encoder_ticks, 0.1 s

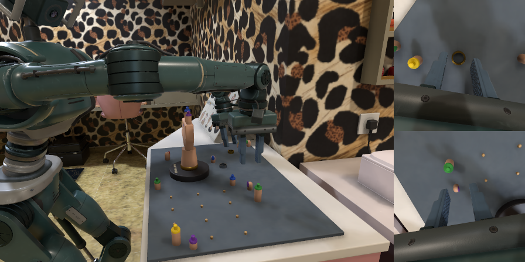R joints 96 32 -102 66 -81 85 -56, 581 -223 123, -1 1 -100, -100 0 1, 31. L joints 86 19 -98 56 98 -66 -25, 623 105 52, 13 -22 -97, -87 -50 0, 37. Torso joints 376. Base. Camera 355 -815 386, 14 95 -29, 99 -16 -3
3143,2407,893,2803,1124,3012,1412,31,3022,2270,933,2689,3163,1297,1761,37,376,0,0,2048

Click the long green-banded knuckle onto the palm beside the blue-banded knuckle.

3102,2393,886,2735,1109,2979,1353,31,3022,2270,933,2689,3163,1297,1761,36,376,0,0,2048
